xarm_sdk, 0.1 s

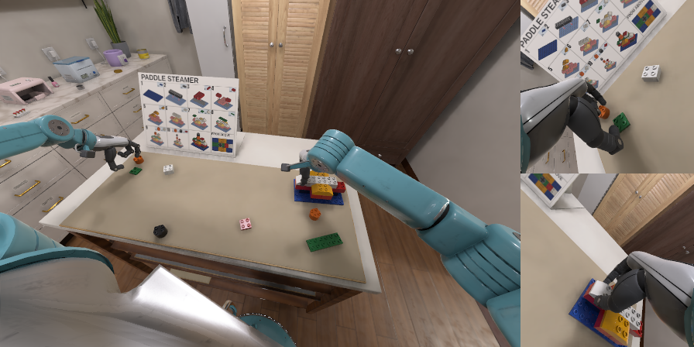R 546 83 77, 1 0 -100, 93 36 1, 15, tips 15 26 124, 15 66 125, 7 45 63. L 350 674 58, 0 0 -100, -99 -14 0, 32, tips 16 -15 109, 15 -81 115, 6 -43 74. Base. Head 27 47. Camera 149 36 496, 61 31 -73, 45 -89 0
right.set_servo_cartesian([546.2, 83.3, 77.2, 179.7, 0.2, 111.2])
right.set_gripper_position(130)
right.move_thumb(15.1, 25.8, 124.2)
right.move_index(15.3, 66.1, 125.2)
right.move_middle(6.7, 45.0, 62.9)
left.set_servo_cartesian([350.2, 673.7, 57.5, 179.9, 0.0, -82.0])
left.set_gripper_position(287)
left.move_thumb(16.0, -15.1, 108.8)
left.move_index(15.0, -81.5, 114.9)
left.move_middle(6.3, -43.5, 73.9)
base.move(0.0, 0.0, 0.0)
head.move(26.7, 46.8)

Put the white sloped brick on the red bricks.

right.set_servo_cartesian([545.5, 82.4, 67.1, 179.8, 0.3, 111.2])
right.set_gripper_position(0)
right.move_thumb(16.3, 48.9, 117.2)
right.move_index(18.8, 44.3, 117.4)
left.set_servo_cartesian([350.5, 673.4, 57.4, 179.9, 0.1, -82.0])
left.set_gripper_position(257)
left.move_thumb(16.0, -18.3, 107.1)
left.move_index(15.6, -77.9, 113.9)
left.move_middle(6.3, -43.7, 73.4)
base.move(-0.1, 0.2, 0.0)
head.move(26.6, 46.9)
